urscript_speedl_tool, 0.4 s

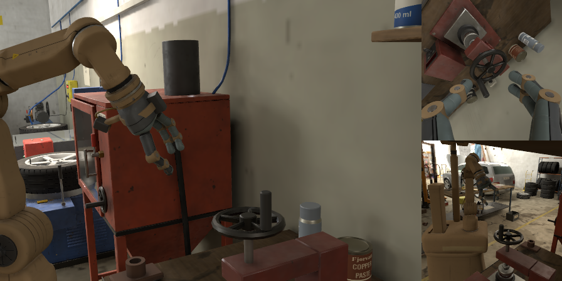R -74 151 683, 44 83 34, 13 -43 89, 45, tips 0 -32 122, 10 28 123, -10 28 123. Camera 611, -1 18 98, 100 3 0

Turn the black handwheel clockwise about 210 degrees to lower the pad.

speedl(in_tool([-0.084, -0.015, 0.036, -0.60, -0.21, 1.57]), a=5)
rq_move(168)
set_thumb([0.000, 0.011, 0.000])
set_index([0.000, -0.001, 0.000])
set_middle([0.000, -0.001, 0.000])
